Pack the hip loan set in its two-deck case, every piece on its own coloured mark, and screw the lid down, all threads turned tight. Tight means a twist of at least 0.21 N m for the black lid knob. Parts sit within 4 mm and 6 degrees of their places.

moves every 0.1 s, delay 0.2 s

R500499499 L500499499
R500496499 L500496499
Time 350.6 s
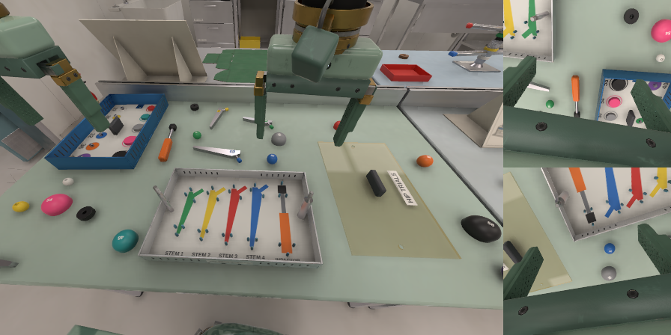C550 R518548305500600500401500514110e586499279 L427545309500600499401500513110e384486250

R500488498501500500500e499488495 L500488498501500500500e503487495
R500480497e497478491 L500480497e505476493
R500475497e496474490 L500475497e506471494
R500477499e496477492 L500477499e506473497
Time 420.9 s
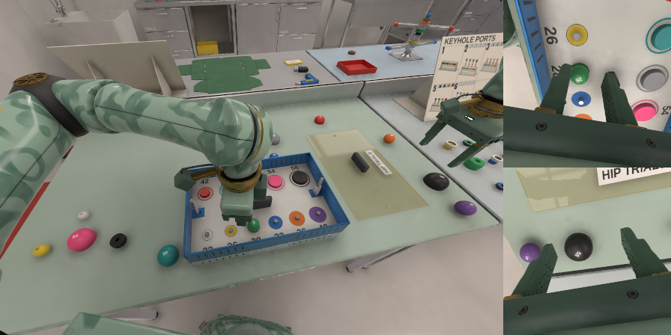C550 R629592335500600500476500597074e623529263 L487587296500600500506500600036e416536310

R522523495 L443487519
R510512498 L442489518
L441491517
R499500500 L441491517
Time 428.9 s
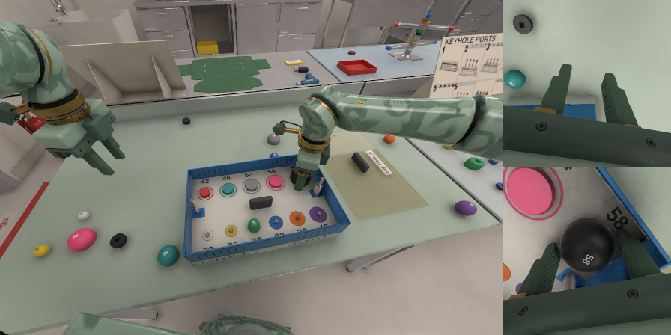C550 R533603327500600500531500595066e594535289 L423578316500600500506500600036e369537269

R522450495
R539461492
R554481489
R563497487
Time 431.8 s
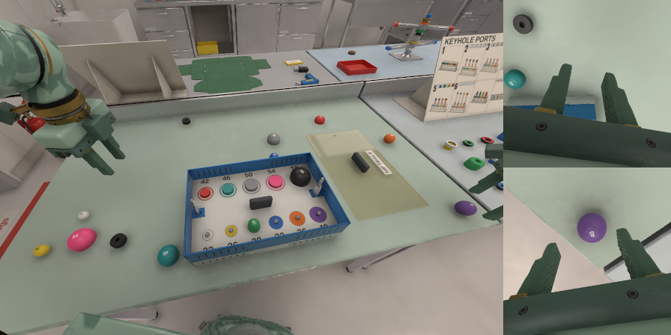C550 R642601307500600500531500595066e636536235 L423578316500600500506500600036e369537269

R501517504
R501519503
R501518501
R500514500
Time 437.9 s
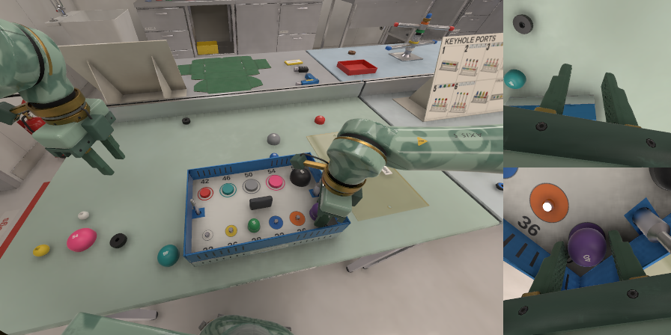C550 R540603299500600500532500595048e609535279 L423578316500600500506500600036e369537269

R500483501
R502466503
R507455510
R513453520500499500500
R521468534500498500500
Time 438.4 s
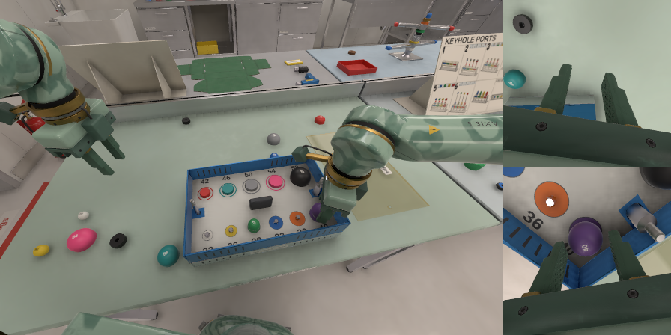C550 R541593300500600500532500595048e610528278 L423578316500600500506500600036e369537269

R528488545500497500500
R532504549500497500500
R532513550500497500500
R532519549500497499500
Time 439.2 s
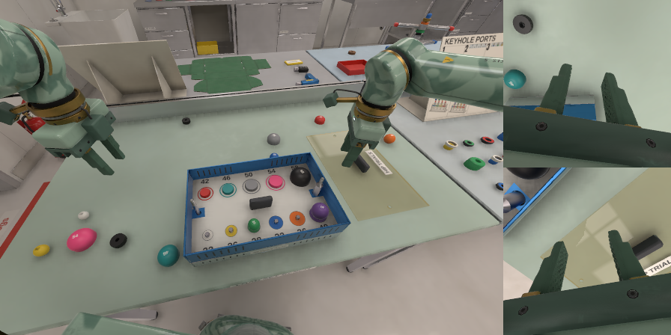C550 R565591341499600499524501597048e606528281 L423578316500600500506500600036e369537269

R516521524501499499500
R508513512501499499500
hold
R501501500
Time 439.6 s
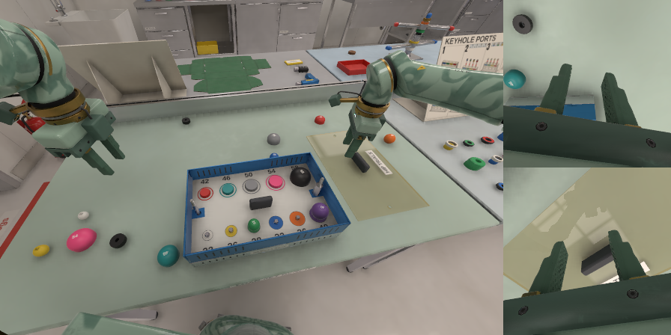C550 R572599352500600499522501597048e599533286 L423578316500600500506500600036e369537269

hold
hold
B500496506
B500488518
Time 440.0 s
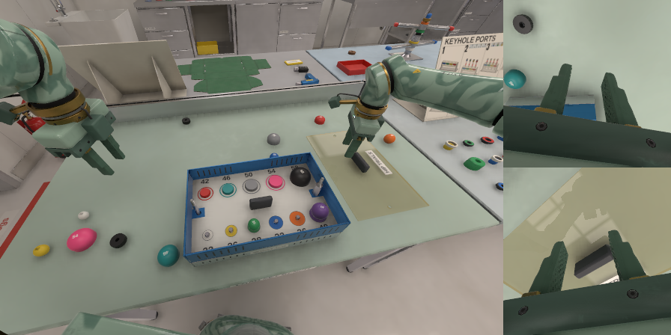C550 R573600352500600500522500598048e599533286 L423578316500600500506500600036e369537269

B501480531
R501500499 B501473542
B502466552
B502460561
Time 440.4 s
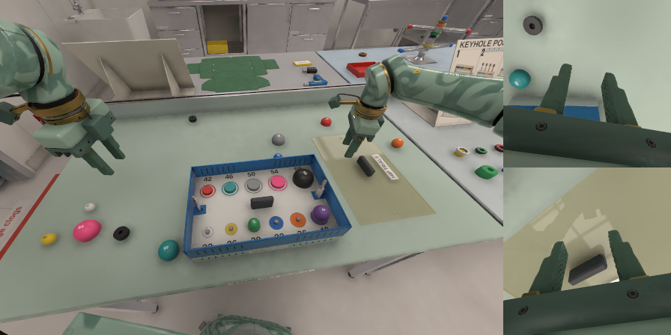C550 R573600352500600500522500598048e599533284 L423578316500600500506500600036e369537272

B503455568
B504452573
B504450576
B504451577
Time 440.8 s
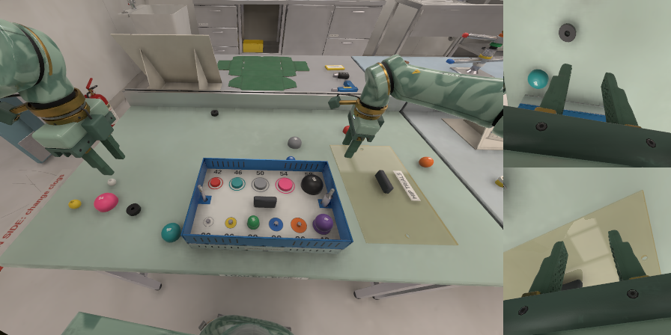C550 R572600352500600500522500598048e599534286 L423578316500600500506500600036e369537269

B503452575
B503454570
B503458564
B502464556
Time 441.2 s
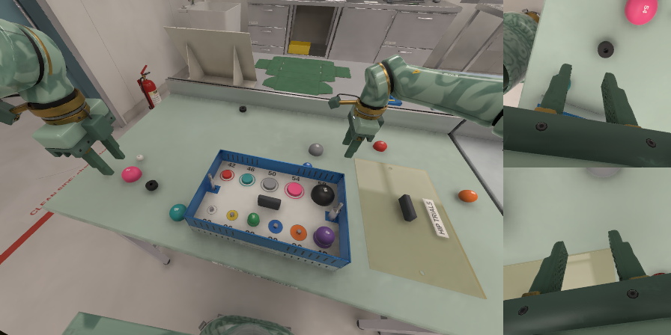C550 R572600352500600500522500598048e599534284 L423578316500600500506500600036e368537272

B501470546
B501477536
B501484524
B500493511
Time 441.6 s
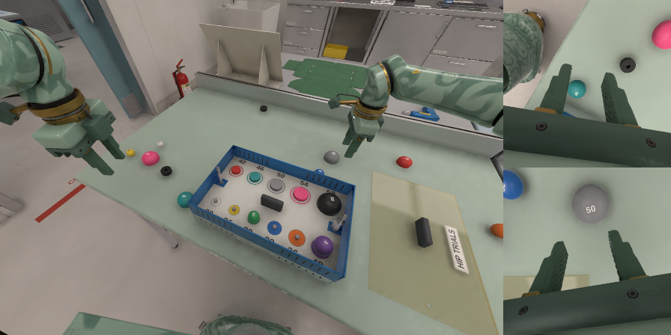C550 R572600352500600500522500598048e599534286 L423578316500600500506500600036e369537269

hold
hold
hold
hold
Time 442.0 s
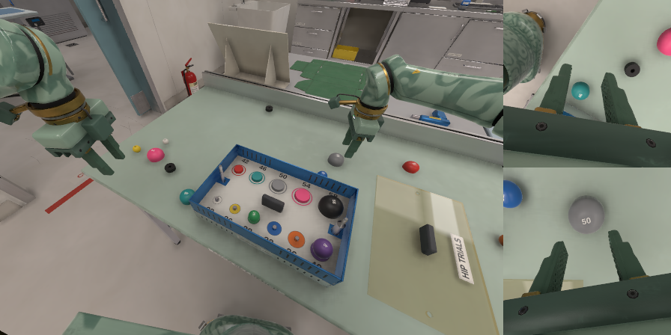C550 R572600352500600500522500598048e600534286 L423578316500600500506500600036e369537269

hold
hold
R493507502500499500518
R488516505
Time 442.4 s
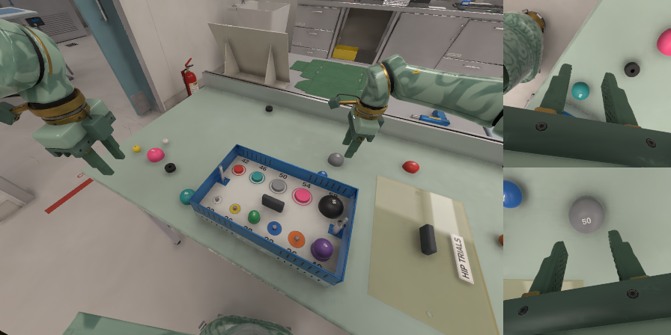C550 R572600352500600500522500598048e599534286 L423578316500600500506500600036e369537269

R491523504
R497525501501500500500
R500522499
R500516499
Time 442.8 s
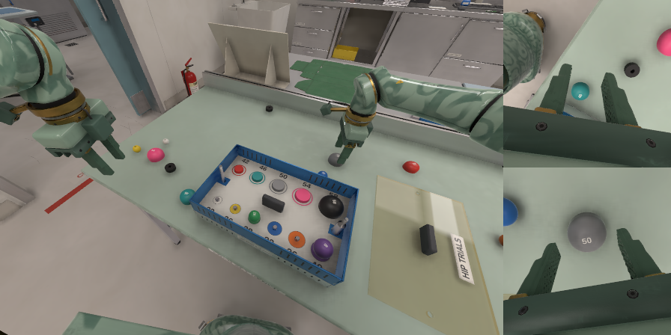C550 R569610354500600500521500598066e596539288 L423578316500600500506500600036e369537269

R500510499
R500506499
hold
R500500500
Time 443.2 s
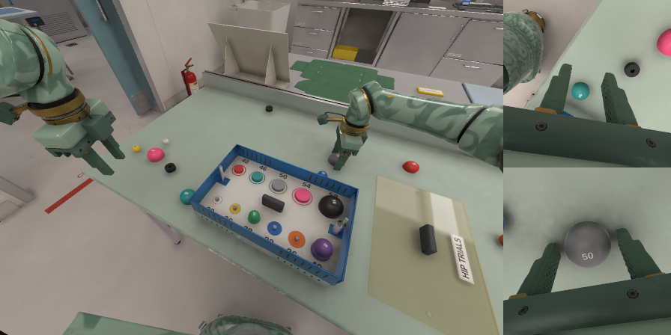C550 R569614354500600500521500598066e596542288 L423578316500600500506500600036e369537269

hold
hold
R500500500500500500460
R500500500500500500460
R500500499500500500460
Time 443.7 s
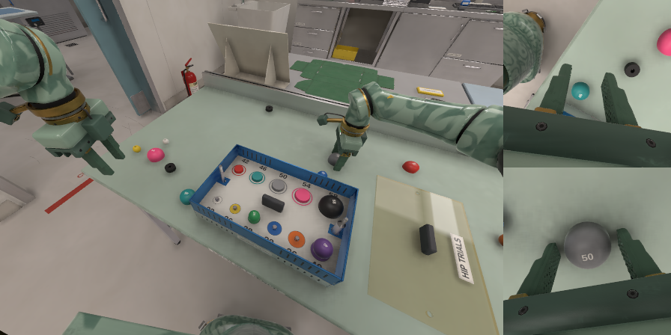C550 R569614354500600500521500598049e595542288 L423578316500600500506500600036e369537269

R500500499500500500490
R496492497500500500490
R490480494500500500490
R481469489
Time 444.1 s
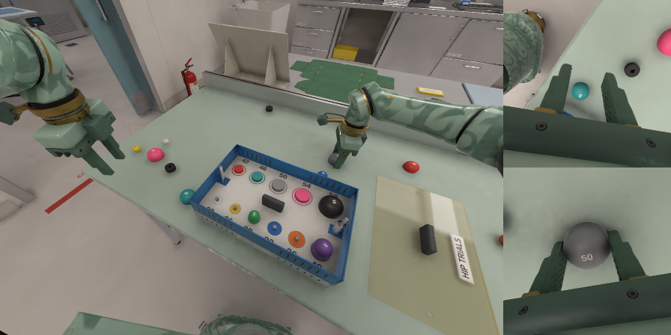C550 R568613353500600500521500598048e596541288 L423578316500600500506500600036e369537269

R470464482
R463463477
R460465475
R458469474500500501500
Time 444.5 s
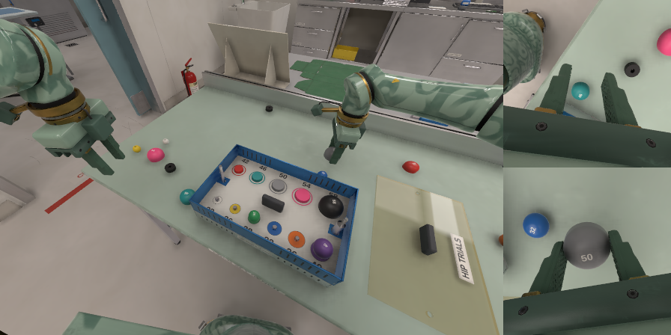C550 R557599346500600500521500598048e598532287 L423578316500600500506500600036e369537269

R456473473
R454480472
R451490471
R450499471
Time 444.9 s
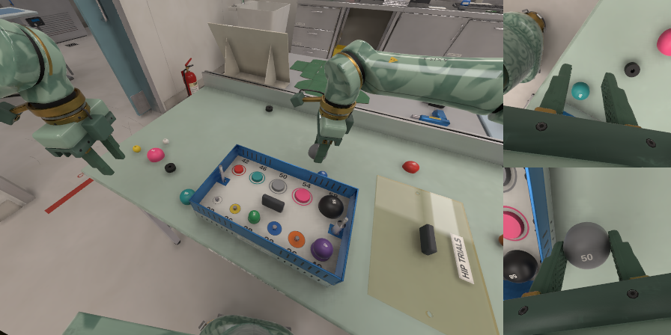C550 R539588334500600501521499598048e594526288 L423578316500600500506500600036e369537269

R451506470
R461513475
R476521485
R489520493
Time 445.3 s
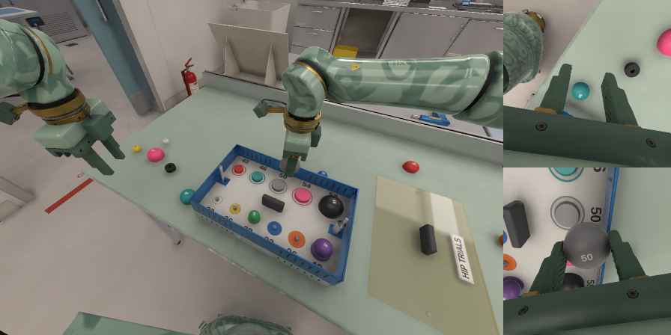C550 R518591321500600500521500598048e585527292 L423578316500600500506500600036e369537269

R497511497
hold
hold
R500499500
